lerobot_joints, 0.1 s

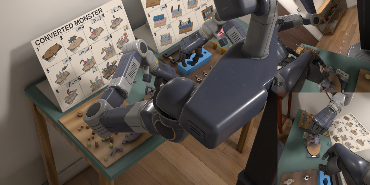R joints 64 27 -53 101 56 -97 -55, 427 -236 115, 0 0 -100, 50 87 0, 6, tips 15 32 125, 15 62 126, 6 44 74, -10 40 66, -21 39 60. L joints 10 56 -75 73 87 -78 -70, 392 -75 94, 0 0 -100, 56 83 0, 6, tips 15 -32 124, 16 -62 125, 6 -43 74, -10 -40 66, -21 -39 60. Torso joints 648. Base. Camera -402 787 1345, 50 -46 -73, -66 -75 1
{"right_j1.pos": 64.5, "right_j2.pos": 26.7, "right_j3.pos": -52.5, "right_j4.pos": 101.0, "right_j5.pos": 56.4, "right_j6.pos": -96.7, "right_j7.pos": -54.8, "right_grip.pos": 6, "right_thumb_x.pos": 15.1, "right_thumb_y.pos": 31.9, "right_thumb_z.pos": 124.7, "right_index_x.pos": 15.3, "right_index_y.pos": 62.0, "right_index_z.pos": 125.8, "right_middle_x.pos": 6.3, "right_middle_y.pos": 44.1, "right_middle_z.pos": 74.2, "right_ring_x.pos": -9.5, "right_ring_y.pos": 40.5, "right_ring_z.pos": 65.8, "right_little_x.pos": -21.5, "right_little_y.pos": 39.0, "right_little_z.pos": 59.7, "left_j1.pos": 10.1, "left_j2.pos": 56.0, "left_j3.pos": -74.9, "left_j4.pos": 73.2, "left_j5.pos": 87.4, "left_j6.pos": -78.3, "left_j7.pos": -69.6, "left_grip.pos": 6, "left_thumb_x.pos": 15.0, "left_thumb_y.pos": -31.7, "left_thumb_z.pos": 124.2, "left_index_x.pos": 15.9, "left_index_y.pos": -62.3, "left_index_z.pos": 125.0, "left_middle_x.pos": 6.2, "left_middle_y.pos": -43.2, "left_middle_z.pos": 73.8, "left_ring_x.pos": -9.7, "left_ring_y.pos": -40.0, "left_ring_z.pos": 65.9, "left_little_x.pos": -21.0, "left_little_y.pos": -38.8, "left_little_z.pos": 59.8, "t1.pos": 648.5, "forward.pos": 0.0, "left.pos": 0.0, "turn_left.pos": 0.0}

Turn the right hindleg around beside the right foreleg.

{"right_j1.pos": 64.5, "right_j2.pos": 26.7, "right_j3.pos": -52.5, "right_j4.pos": 101.0, "right_j5.pos": 56.4, "right_j6.pos": -96.6, "right_j7.pos": -54.8, "right_grip.pos": 6, "right_thumb_x.pos": 15.0, "right_thumb_y.pos": 32.0, "right_thumb_z.pos": 124.7, "right_index_x.pos": 15.1, "right_index_y.pos": 62.0, "right_index_z.pos": 125.7, "right_middle_x.pos": 6.2, "right_middle_y.pos": 44.1, "right_middle_z.pos": 74.3, "right_ring_x.pos": -9.5, "right_ring_y.pos": 40.5, "right_ring_z.pos": 65.1, "right_little_x.pos": -21.3, "right_little_y.pos": 38.9, "right_little_z.pos": 59.7, "left_j1.pos": 9.8, "left_j2.pos": 55.6, "left_j3.pos": -75.1, "left_j4.pos": 72.6, "left_j5.pos": 86.9, "left_j6.pos": -77.9, "left_j7.pos": -70.0, "left_grip.pos": 6, "left_thumb_x.pos": 14.9, "left_thumb_y.pos": -31.8, "left_thumb_z.pos": 124.2, "left_index_x.pos": 15.8, "left_index_y.pos": -61.9, "left_index_z.pos": 124.9, "left_middle_x.pos": 6.4, "left_middle_y.pos": -43.2, "left_middle_z.pos": 73.5, "left_ring_x.pos": -9.8, "left_ring_y.pos": -40.0, "left_ring_z.pos": 65.8, "left_little_x.pos": -20.8, "left_little_y.pos": -39.2, "left_little_z.pos": 59.4, "t1.pos": 648.5, "forward.pos": 0.1, "left.pos": -0.1, "turn_left.pos": 0.0}
